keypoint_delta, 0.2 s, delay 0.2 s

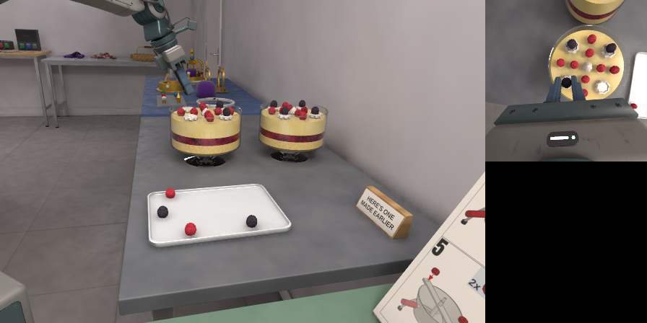R -149 161 958, 39 90 20, 45 0 -89, 19. Base. Camera 360, 2 37 93, 100 -4 0

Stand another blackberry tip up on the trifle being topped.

R499519500502500497498500505 B500500500
